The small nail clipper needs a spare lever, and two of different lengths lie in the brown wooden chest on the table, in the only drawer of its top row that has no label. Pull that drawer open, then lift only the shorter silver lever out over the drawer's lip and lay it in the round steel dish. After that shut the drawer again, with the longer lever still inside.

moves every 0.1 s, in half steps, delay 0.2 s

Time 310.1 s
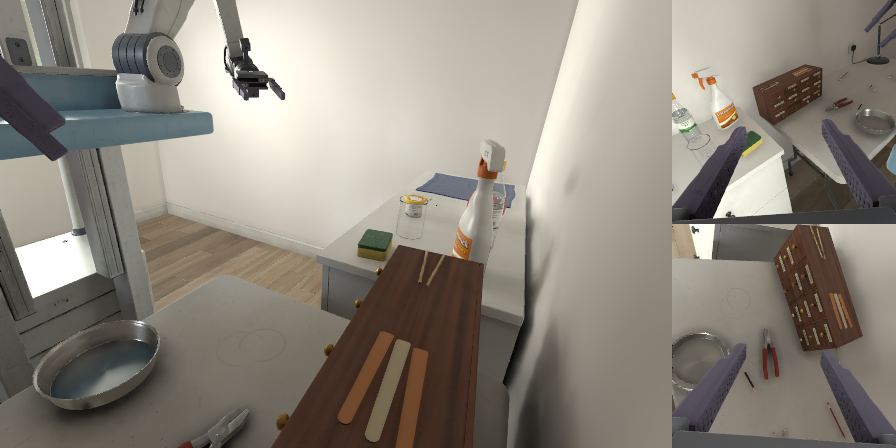C523 R436517330563578504557457430080e363412362 L460510469543528414410503456080e420427493

hold
R512502503502504501500 L511502490502502501500
R531504510504510505491 L529508476504504500492
R561508519508520510500 L555514454511508502500
R589514532511530512494 L578522431514512504487
R610520543511538512500 L593526415517514503500
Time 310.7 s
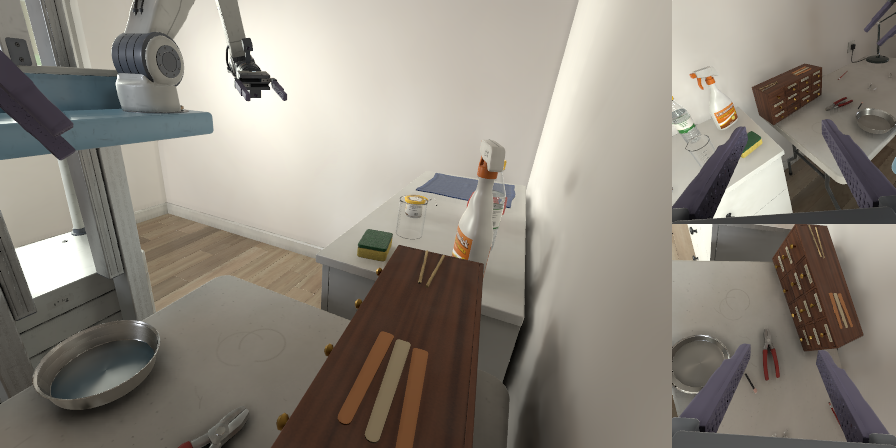C523 R440517331561579503555460427071e364412362 L463511466541530414409503458078e423427491

R620526554511544509495 L601528403518516504495
R623532560511548505500 L602530397520514503500
R622536562510548499494 L603530392522514502495
R605538559509544496500 L589528402521512501500
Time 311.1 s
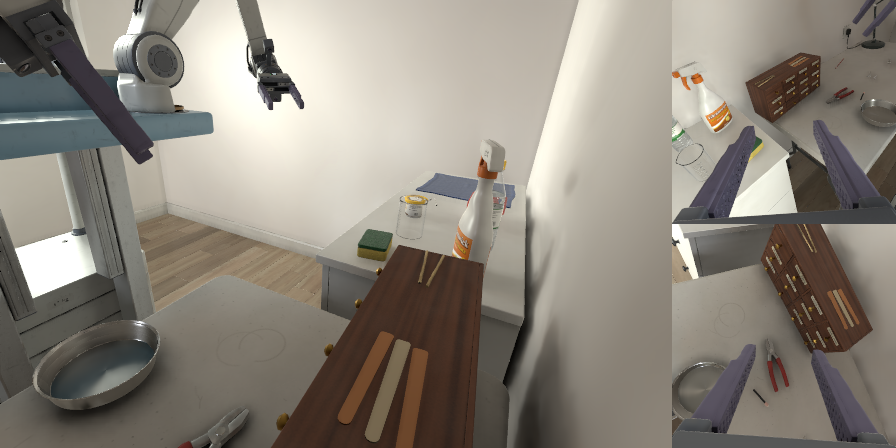C523 R457521338555583495540467415060e376414360 L478516453533539414406505466062e434426482

R581532548506534494500 L570522421516508501500
R561524538504528493500 L552516440512506500500
R549520531504522493500 L542512451510504499500
R547520527503520492500 L539512456507504500500
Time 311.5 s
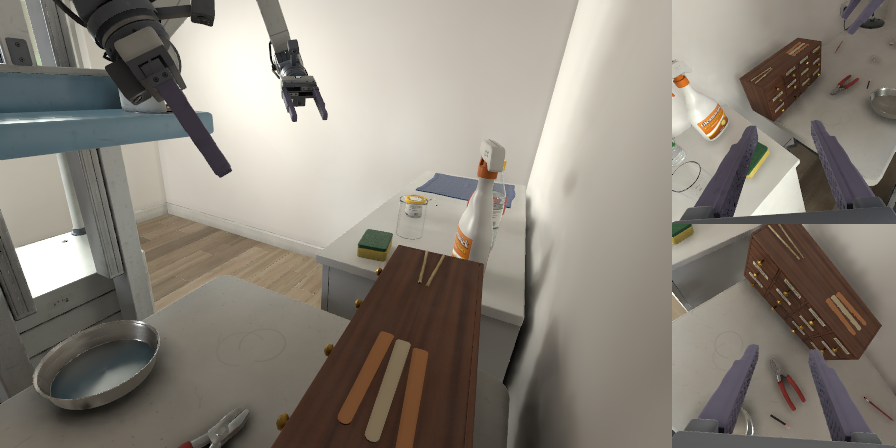C523 R471527346554583486521470407054e390418363 L491520439527548416404507473057e442426473

R554526531503522492495 L547514447510504499495
R571540542505530489500 L562520428513506499500
R586556554508536484490 L579526408517508499495
R596568558508540479500 L587530394520510498500
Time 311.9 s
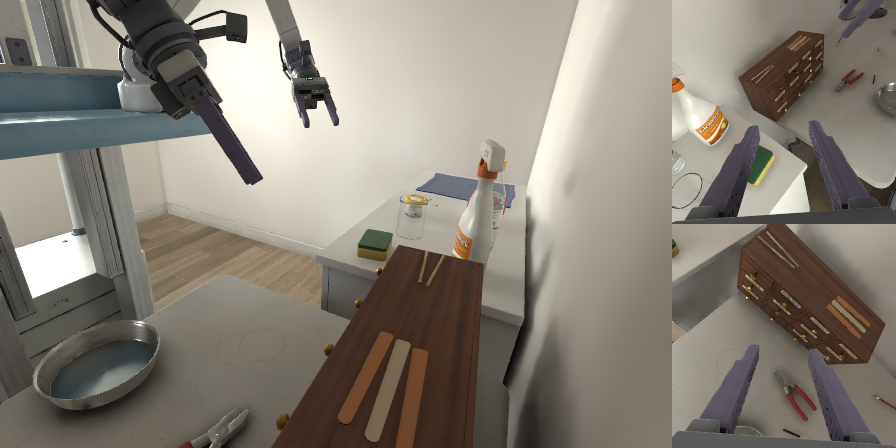C523 R478530350556581482510471405049e395421365 L497521433526551418404508475052e445426469

R599574560511540474495 L592532387520508498495
R600580558512540470500 L592532383518508497500
R597584556514536466492 L590534382519506496495
R591586550515532465500 L589534381518506494500
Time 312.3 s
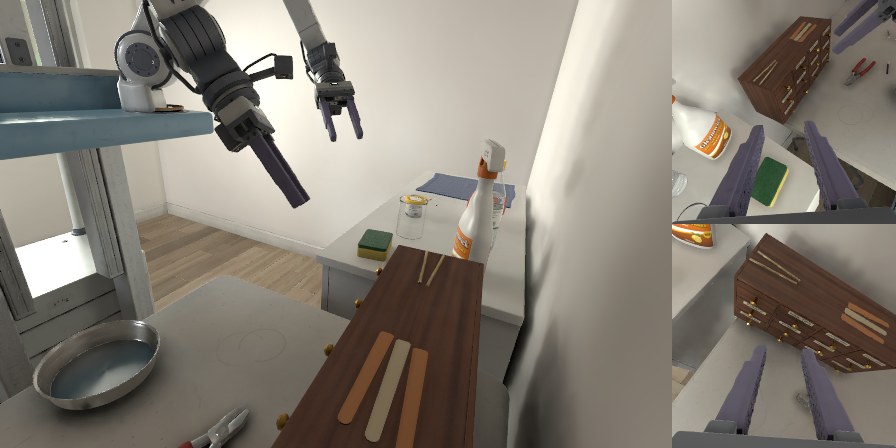C523 R495542360560575472484477404038e414435373 L512527415521560423402511482042e454430457

R580578543515526465500 L587534380519504493496
R563564532514520471500 L585536379517504492500
R543546522511512479500 L585538379518502490495
R524526515506506487500 L582540379516502489500
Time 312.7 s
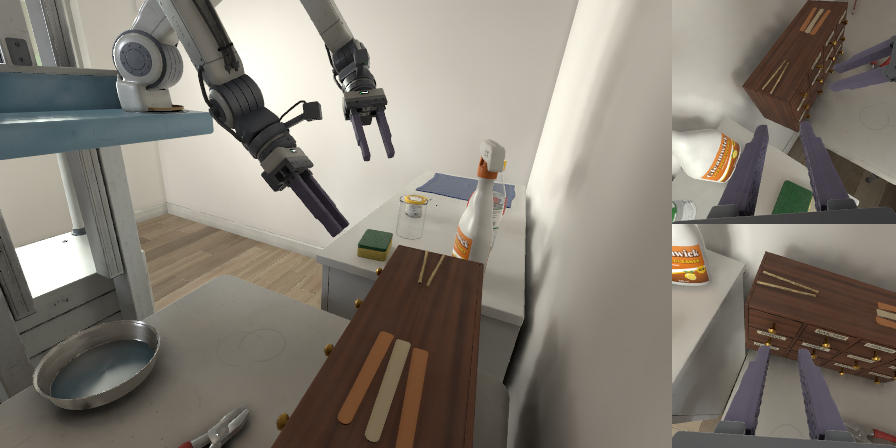C523 R508555367567566467466489407030e426451381 L526532397521567429402515486033e462437445

R510512506 L581540378515502488495
L579542377513500487500
L577544376512500484493
L575546377513498482500
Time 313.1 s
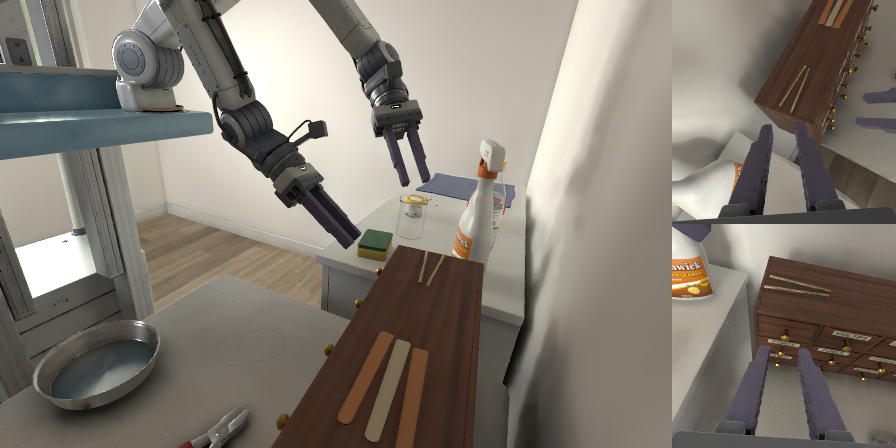C523 R511558369570563467463493407030e429455382 L539538378523572434403522489023e468447433

L566542388511498483500
L552534405508498484500
L537524433506498487500
L522514462
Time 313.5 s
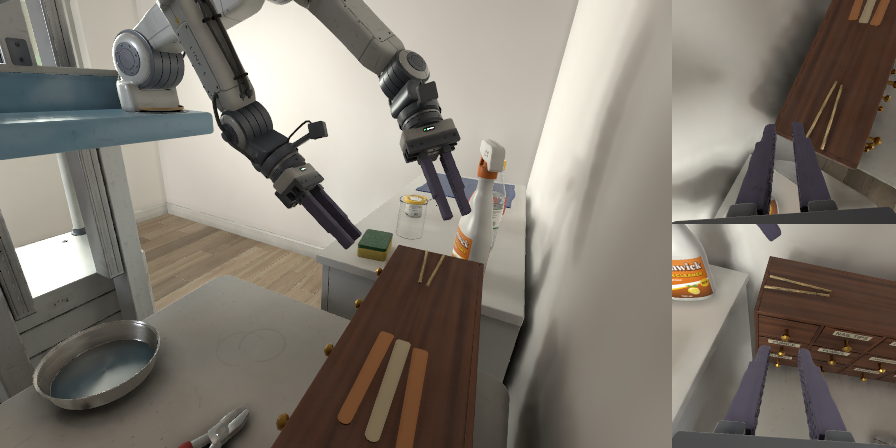C523 R511558369570563467463493407030e429455382 L550545360530574439405530491016e473460421

L511506483500498496500
hold
hold
hold
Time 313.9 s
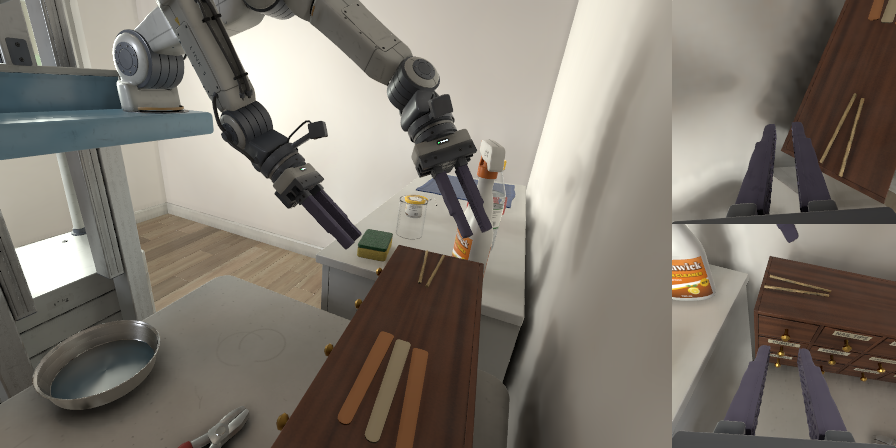C523 R511558369570563467463493407030e429455382 L553547355533573440406534490016e473464418

hold
R514514492 L501522494
R529530483 L502542489
R546548475 L501560484
R554556470 L501564484
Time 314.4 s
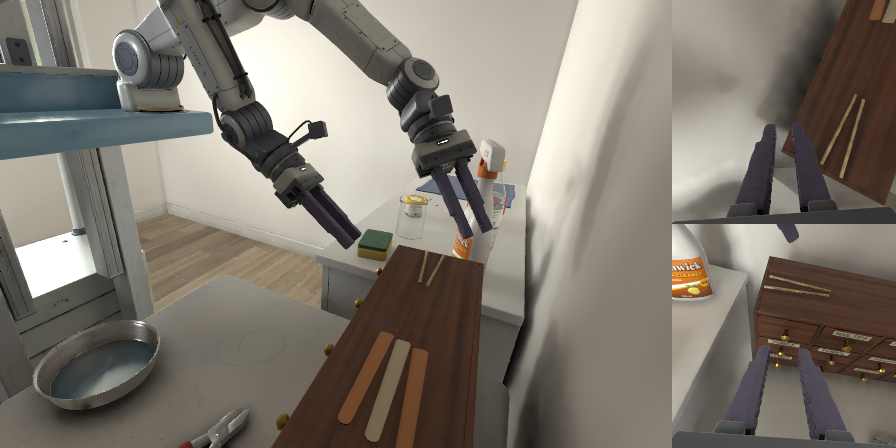C523 R512559368570563467463493407030e430457382 L553548355533573440407534490016e474465417

R552550473 L499556487
R543540477 L501548491
R527526486 L500530496
hold
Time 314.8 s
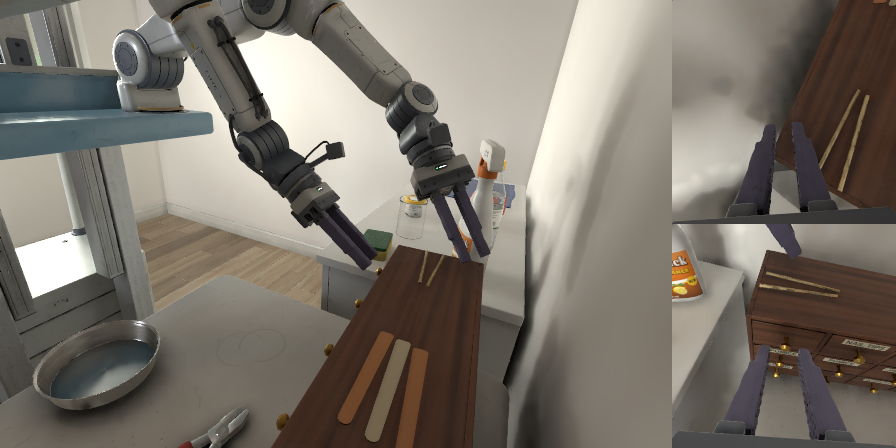C523 R520567364570563467463493407030e435467379 L553558352533573440406534490016e475472416

hold
R501502498500500500470
R501500498
hold
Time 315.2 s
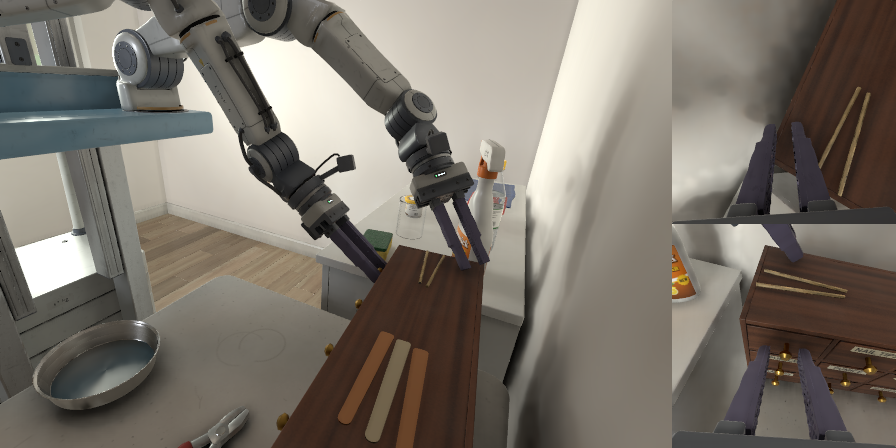C523 R522569363570563467463493407030e436469378 L553558352533573440407534490016e475473416

hold
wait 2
R485500509
R465500518
R444500529
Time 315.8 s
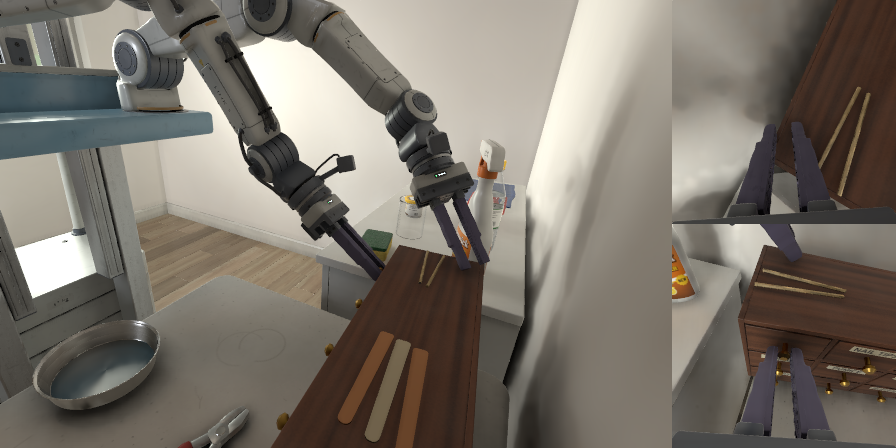C523 R522569363570563467463493407013e435469378 L553558352533573440406534490016e475473416

R431500535
R425500538
R425500538
R430500536
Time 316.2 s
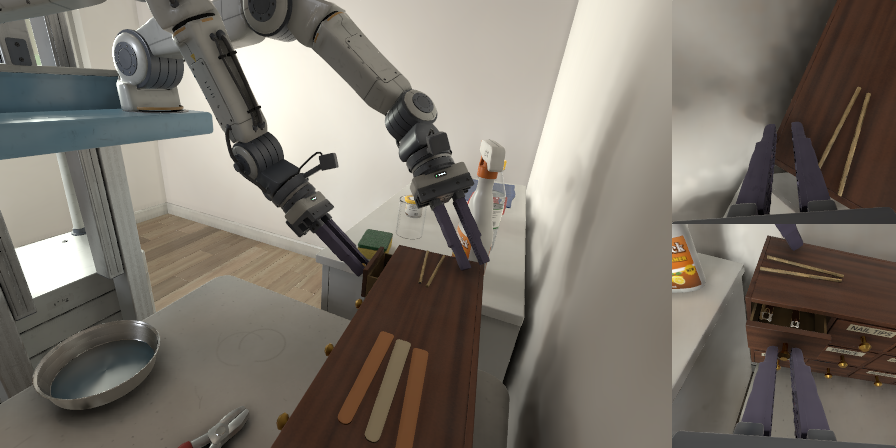C523 R513569367570563467463493407013e433465382 L553558352533573440406534490016e475473416

R440500531
R457500523
hold
hold
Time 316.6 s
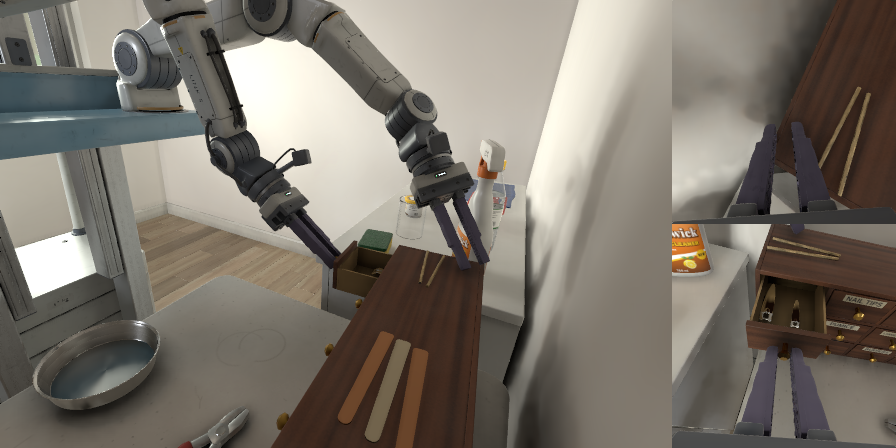C523 R503569372570563467463493407013e431462386 L553558352533573440406534490016e475473416

hold
hold
hold
R499500502502500501511
hold
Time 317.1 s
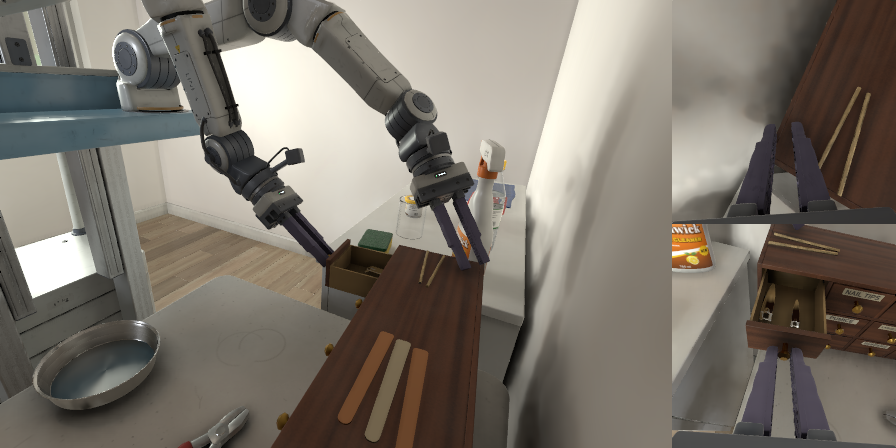C523 R502569372570563467463493407013e431461387 L553558352533573440406534490016e475473416

R499500502
R500502500500500500500
R500490500499500502500
R496472502500500507500
R499446497501502513500
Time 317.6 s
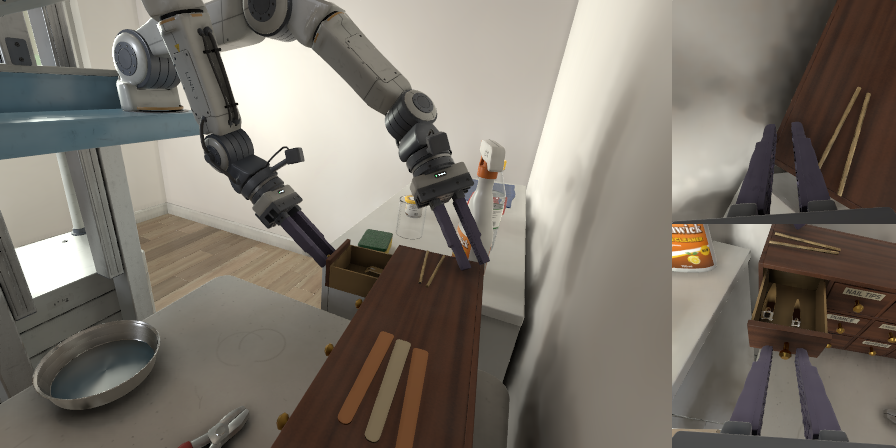C523 R502569373570563467463493407024e431461387 L553558352533572439406534490016e475473416

R505424492506504518500
R526426476511506516500
R556446460518510513500
R574486450519510507500
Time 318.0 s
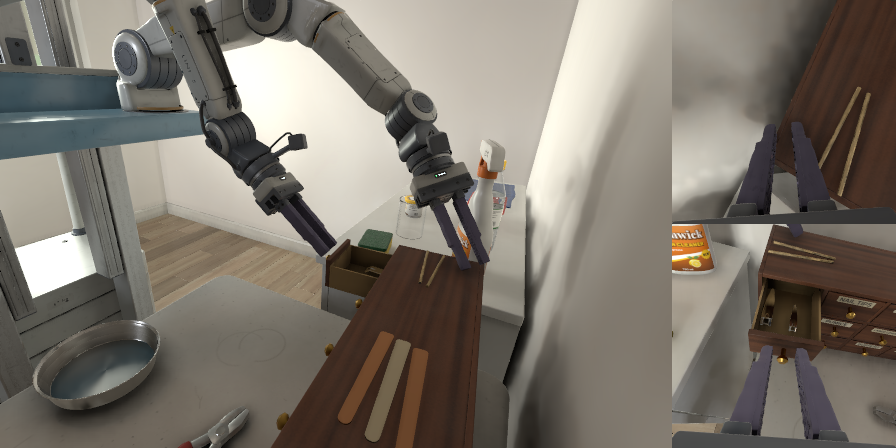C523 R501563373566567467462492408024e428454386 L553558352533572439406534490016e475473416

R579524448517508503500
R569558458512504500500
R555576468
R539580479
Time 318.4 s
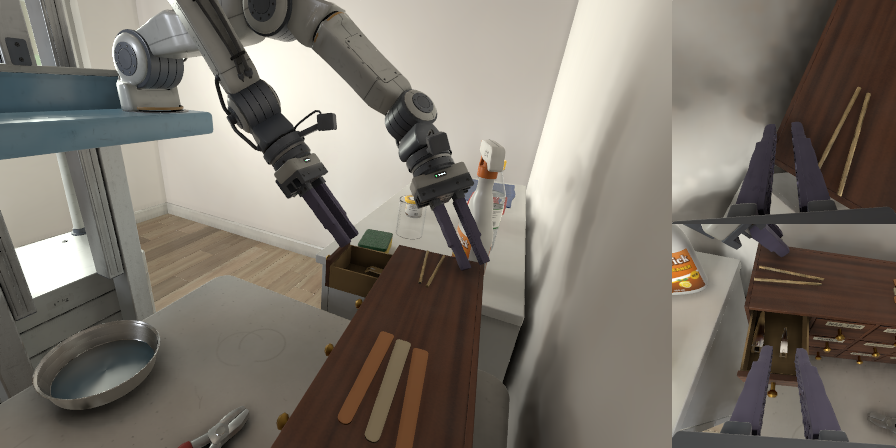C523 R512559365561574470458498409024e430455377 L553558352533573440406534490016e475473416

R524568489
R511550493500500500500
hold
hold
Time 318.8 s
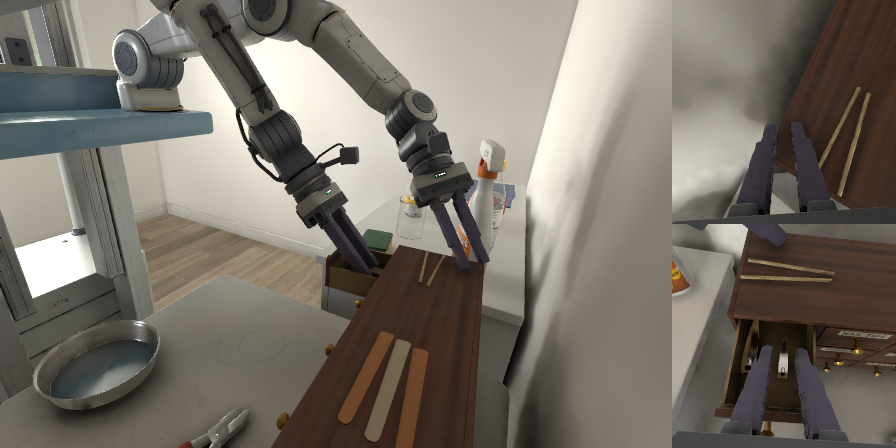C523 R518570362561574472458500409024e435466376 L553558352533573440406534490016e475473416

hold
hold
hold
hold
R502504501
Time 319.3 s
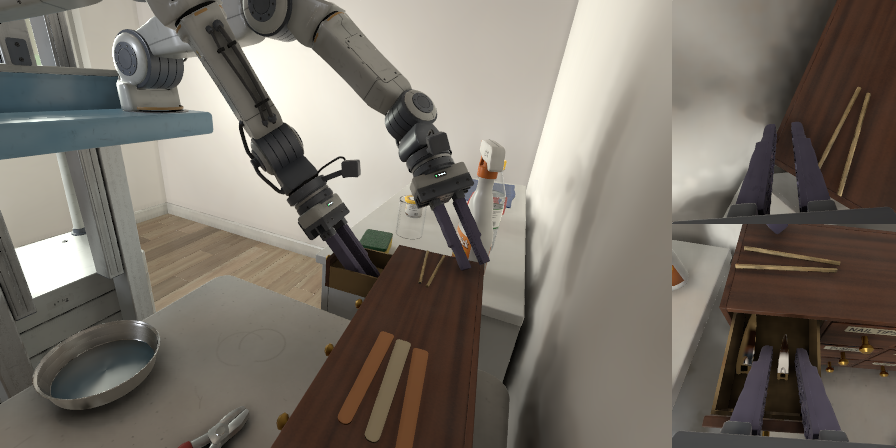C523 R518572362561574471457500410024e435467375 L553558352533573440407534490016e475473416

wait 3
R503504499500500500476
hold
R501504498
hold
hold
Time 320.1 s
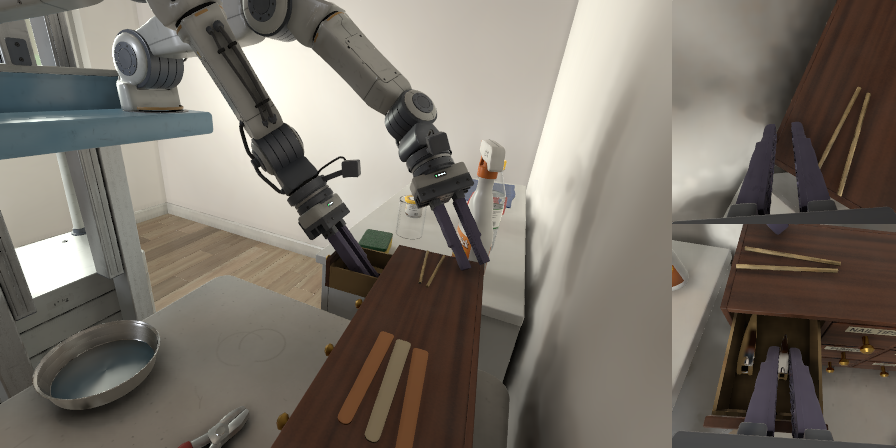C523 R518572362561574471457500410010e435467376 L553558352533572440407534490016e475473416

hold
R491484504
R481462507
R475430513
R469412511499498502500
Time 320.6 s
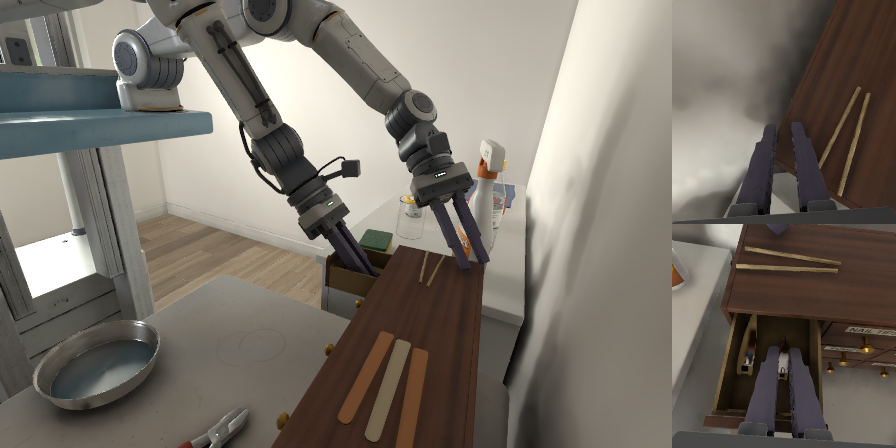C523 R518572362561574471457500410010e434465376 L553558352533573440406534490016e475473416

R456418506490490505500
R443436497481482512500
R433464491472474515500
R429482486467470515500
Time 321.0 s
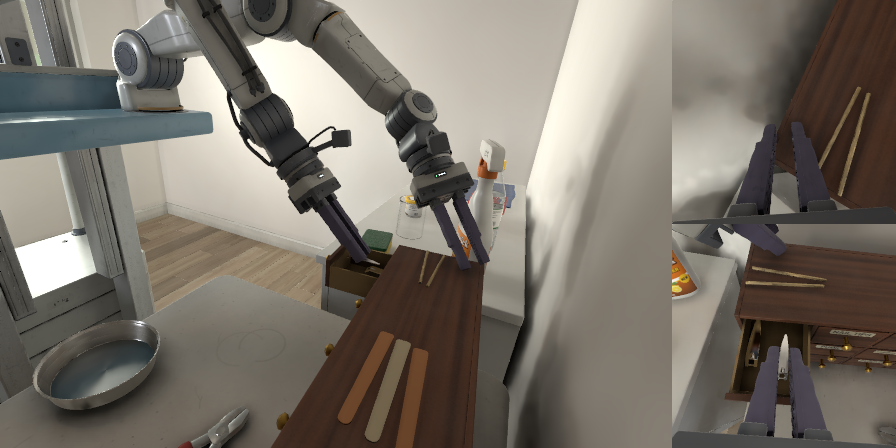C523 R512559364561574471460497409010e428453377 L553558352533572440406534490016e475473416

R425496484467466515500
R423502483467464515500
R420506481469460516500
R417508481472458515500
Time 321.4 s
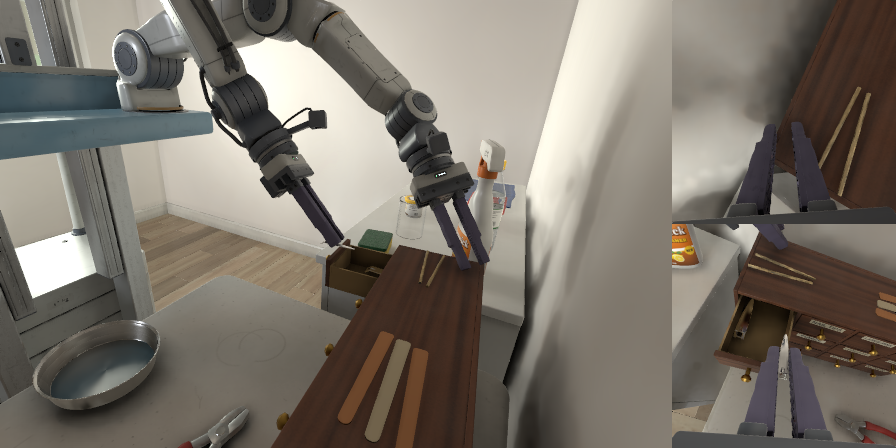C523 R501556362560573468476479405010e424446376 L553558352533573440406534490016e475473416

R417516481473458516500
R417526481476458516500
R416538480479456518500
R411546477484454518500
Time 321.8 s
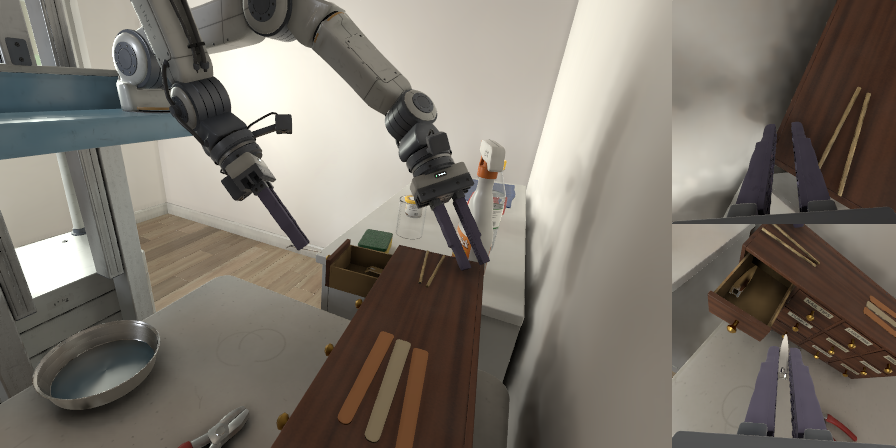C523 R488557359561573470499463407010e421442374 L553558352533573440406534490016e475473416

R402554476490454520500
R393560475497454520500
R383566476506456518500
R376570476515458517500
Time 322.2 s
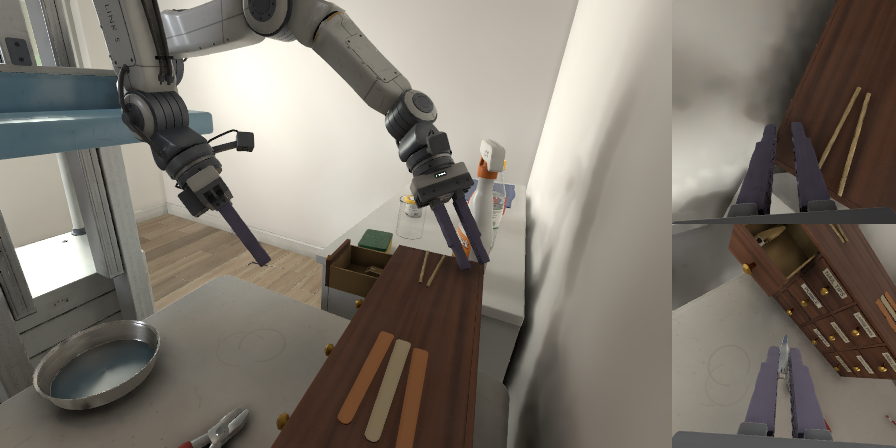C523 R474564355560577478525456414010e422443367 L553558352533573440406534490016e475473416

R373572477528466513500
R372570479539476510500
R378566480546488505500
R386558483549496500500
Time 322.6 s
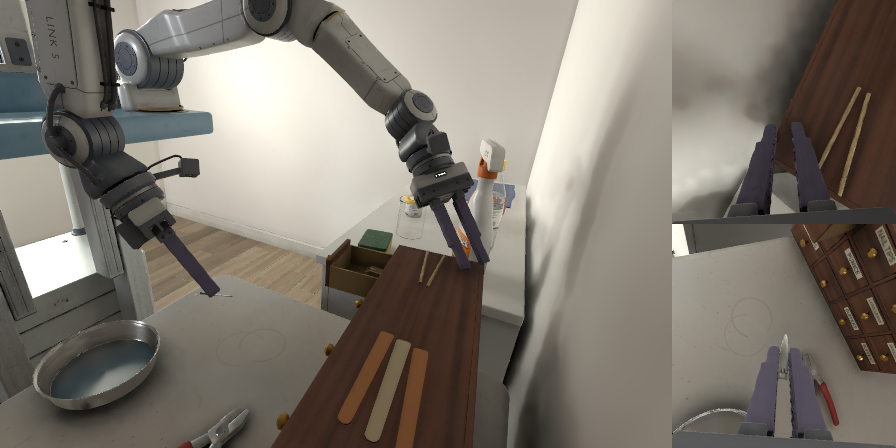C523 R455575350556583497546465418010e424450347 L553558352533573440406534490016e475473416

R401550485550504496500
R414542486547510492500
R434532489539514491500
R453524492530512490500
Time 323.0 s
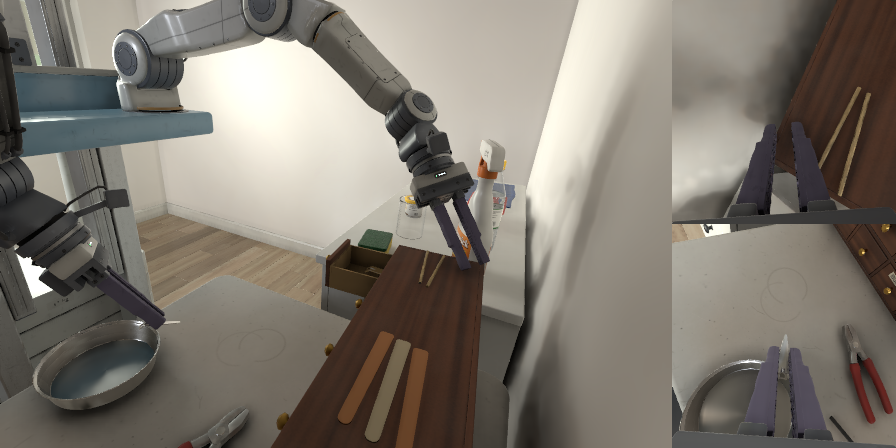C523 R438584347556581519548487413010e417464320 L553558352533573440406534490016e475473416

R473514495518508494500
R487508499509504496500
hold
hold
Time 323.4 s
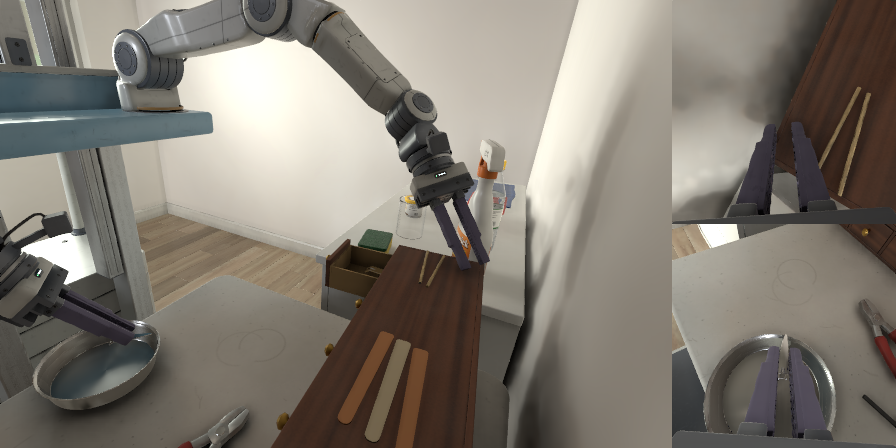C523 R430587346560575528542499409010e409472307 L553558352533573440407534490016e475473416

R501500498
hold
R501502498
R498516496
R495530497
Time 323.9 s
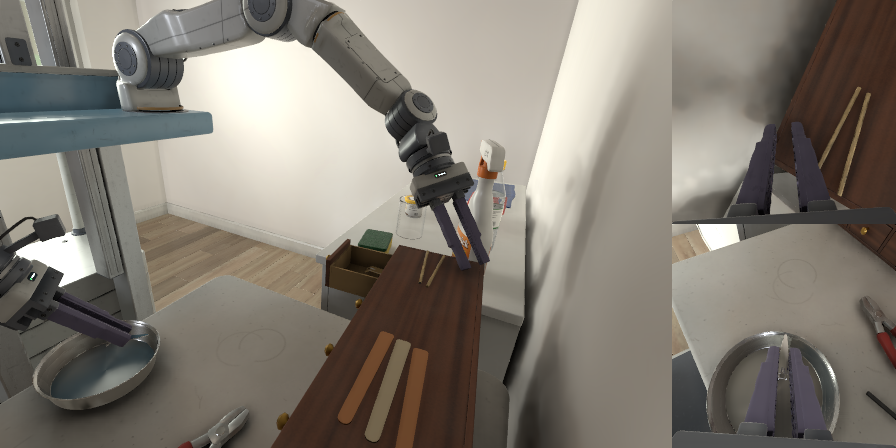C523 R430588346561574528542500409010e408472307 L553558352533573440407534490016e475473416

R492548495
R492558495
R493556496
R495546497
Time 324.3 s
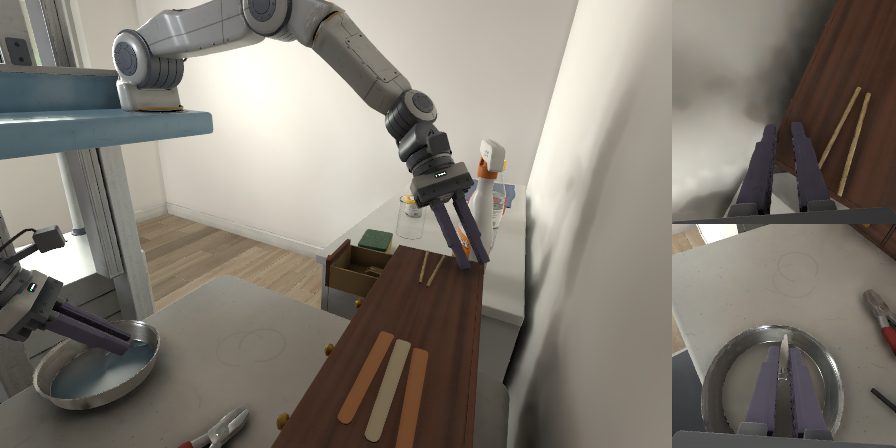C523 R429593345561574528542500409010e408479304 L553558352533573440406534490016e475473416

R498530499
R498516499500500500524
hold
hold
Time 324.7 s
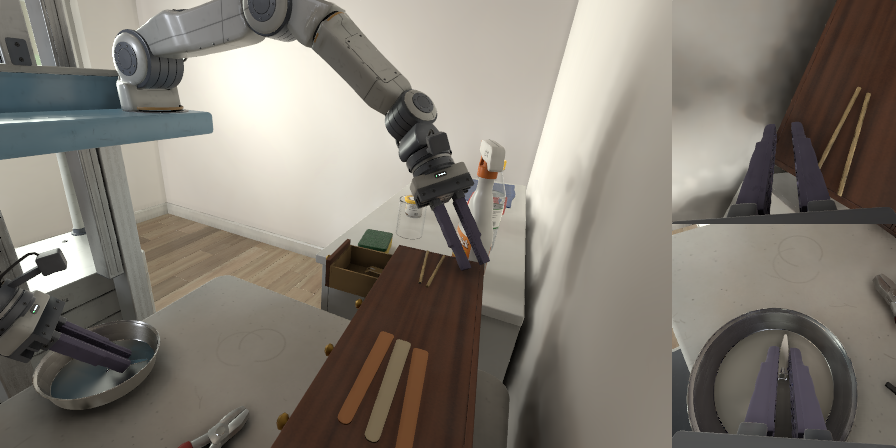C523 R428599345561574528542500409011e407484303 L553558352533573440406534490016e475473416

hold
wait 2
R507478504498500503500 L498520499
R515454510493500507500 L496520500
R537432521485500512500
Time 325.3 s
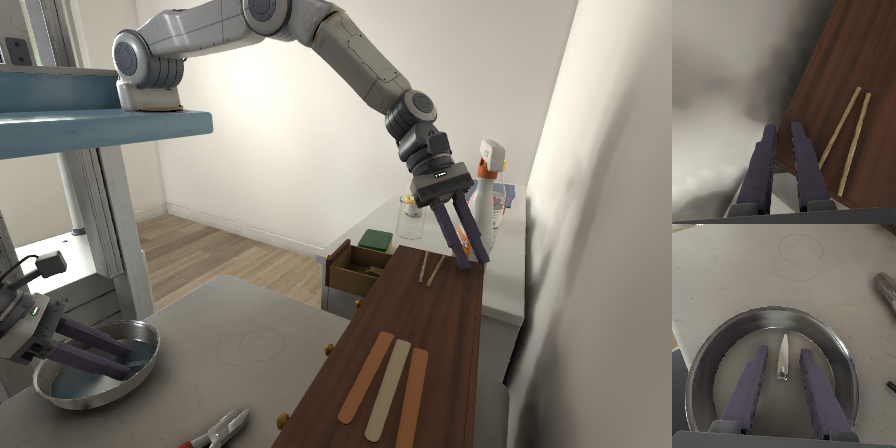C523 R428599345561574528542500409034e408485303 L553558352533573440407534490016e475473416

R560422533477500514500
R586432547471504513500
R608446558468508510500
R621460566468516501500 L497520501
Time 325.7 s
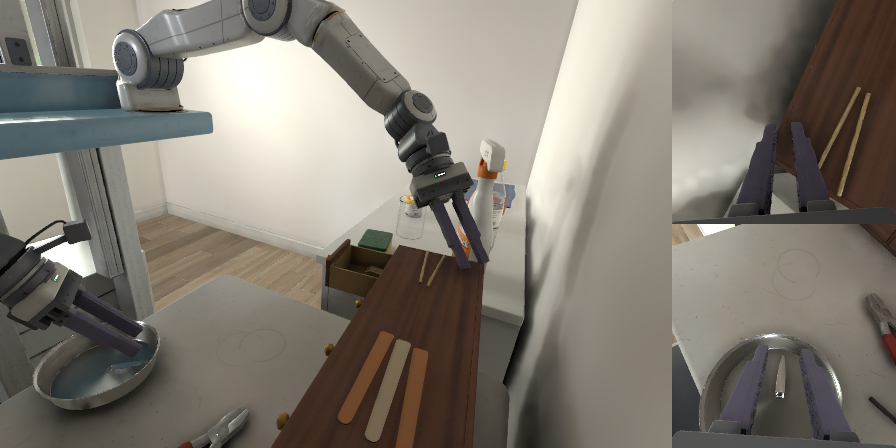C523 R434590348556580522542495410034e416473313 L553558352533572439407534490015e475472416

R628464571473526495500
R628464571478534486500
R624464566486542482500
R614466562493546477500 L496520500
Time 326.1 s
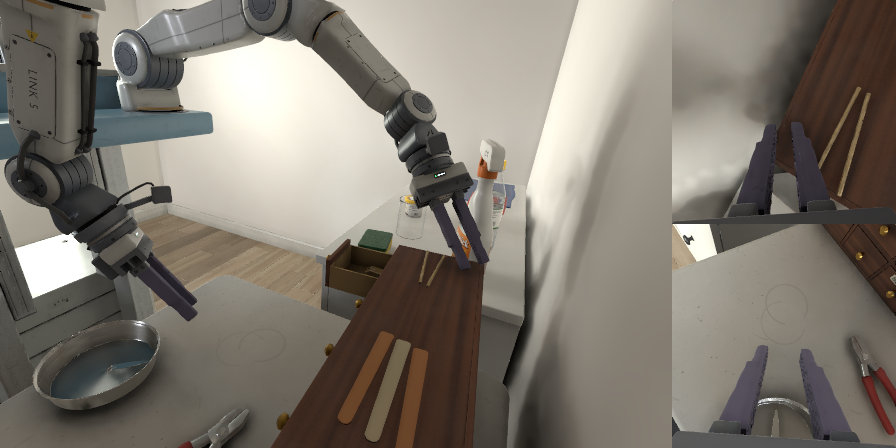C523 R454582359557582501532479408034e431458356 L553558352533572439407534490015e475472416

R604470556500548474500
R593474551505548473500
R585476546510546473500
R578478542513546475500
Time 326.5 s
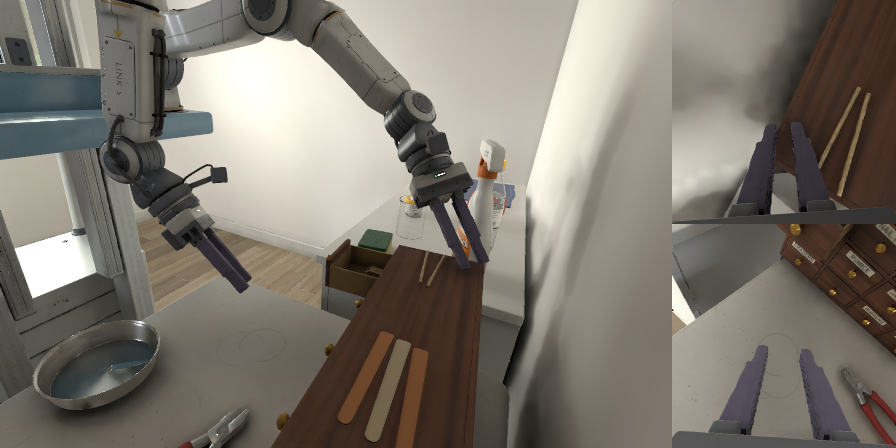C523 R471577368565574484505475403034e430457378 L553558352533572439407534490015e475472416

R574480539516544475500
R572480536519544477500
R571482530519542477500
R579484509516532482500
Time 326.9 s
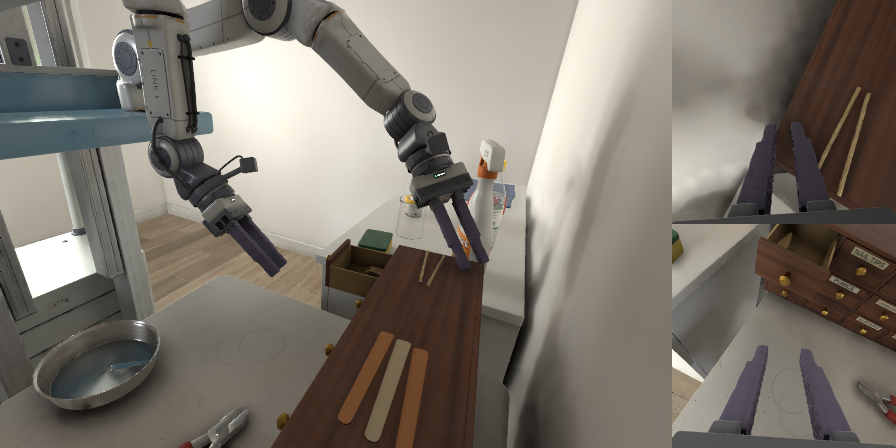C523 R483574375569567473479483404034e429459389 L553558352533572439407534489015e475472416

R587486489512522489500
R588490472
R582492467
R577496463
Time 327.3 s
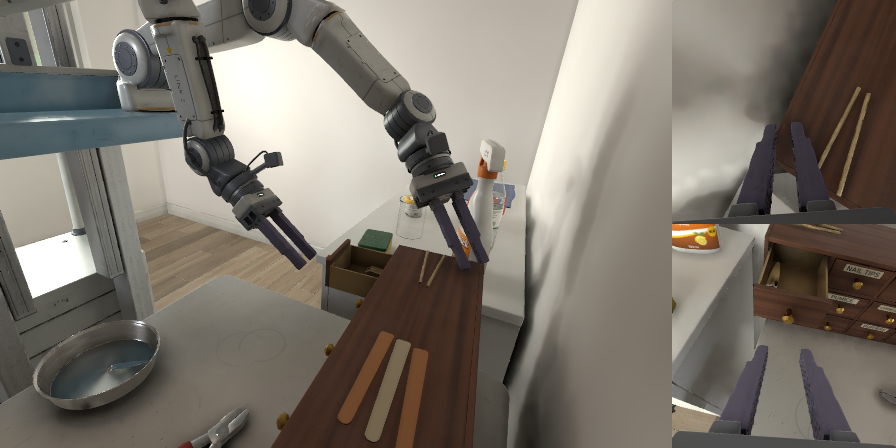C523 R496571375570564468464493407034e430461389 L553558352533572439407534489015e475472416

R577498463
R584500460
R590498457
R586500457
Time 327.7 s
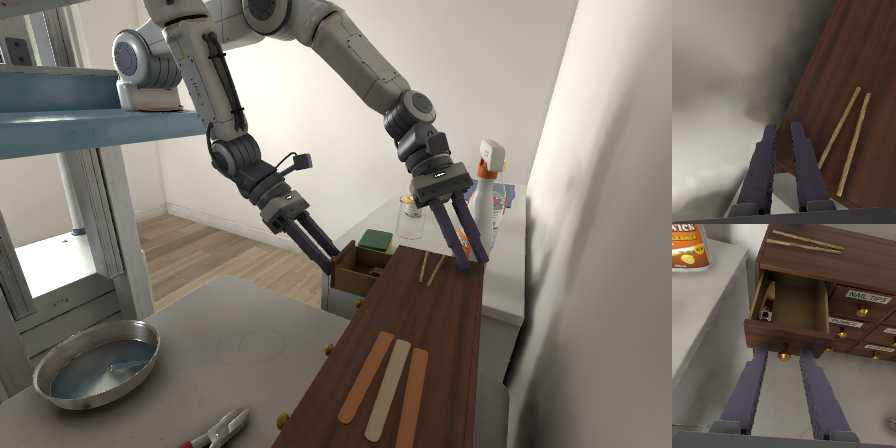C523 R508571370570564467463493407034e433464384 L553558352534572439407534489015e475472416

R575498462
R560500472
R547498478
R530500486
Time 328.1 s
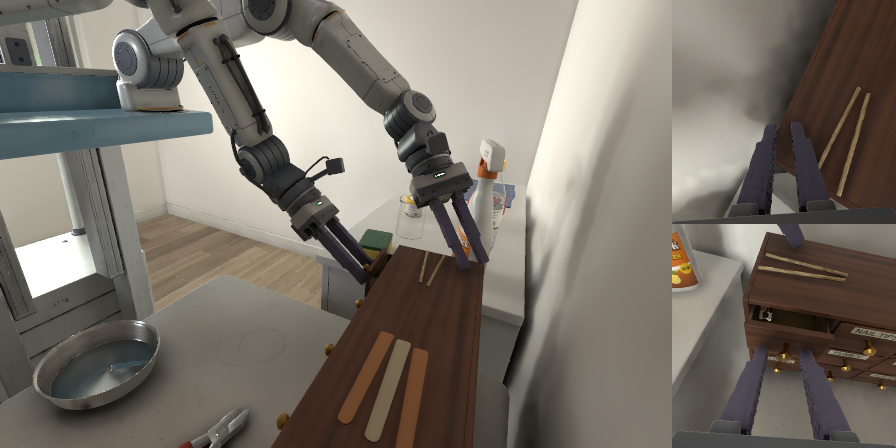C523 R520571364570564467463493407034e435469379 L553558352534572439407534489015e475472416

hold
hold
R508500495499500497500
hold
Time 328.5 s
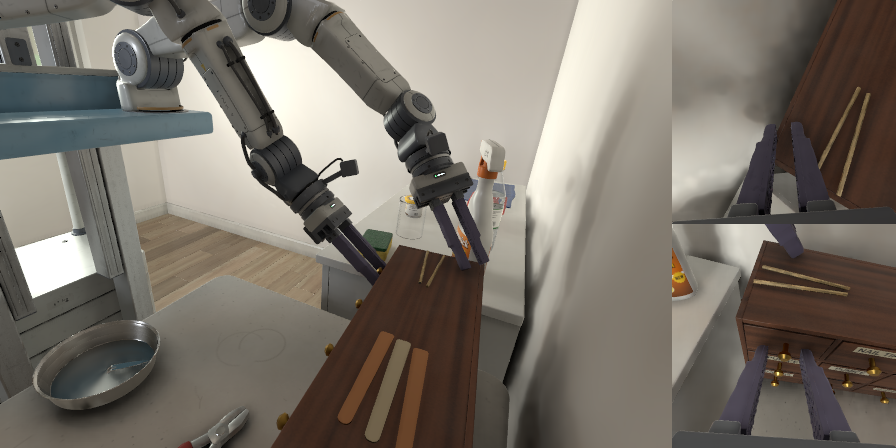C523 R523571363570564467463493407034e436471378 L553558352534572439407534489015e475472416

hold
R507498497
hold
R504496498 L494516501
R490486505 L494496501
R473472514498498499518 L495472504
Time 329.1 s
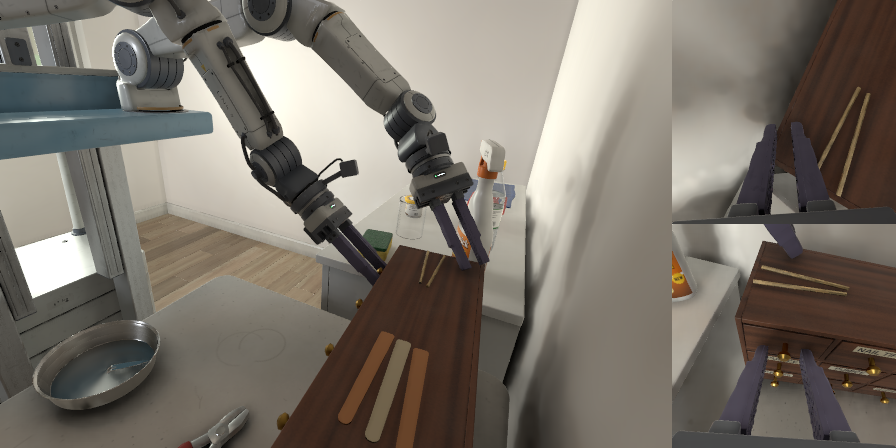C523 R523571362570564467463493408034e436471378 L553558352534572439407535489015e475472416

R444452529 L493440519
R423432539500500500530 L493406538
R410422545 L491396563
R409420544500500500508 L487400577500500500540
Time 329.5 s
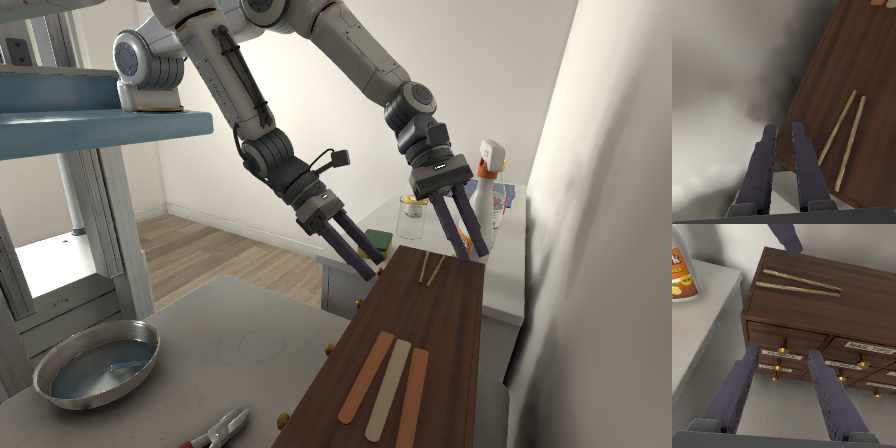C523 R517565365570563467463493407072e433463380 L552551354533573440407534490016e474466417

R418430536 L488416573500500500540
R435446528 L489436559500500500540
R461466518 L491462537502500501528
L494480520
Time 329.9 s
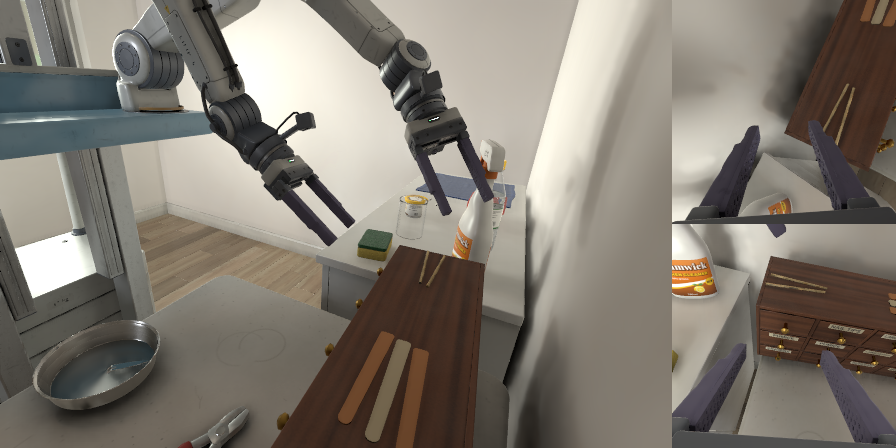C523 R504553372571563468463493407080e425449384 L550537365533573440407534490061e470453424

hold
L501498503
hold
hold
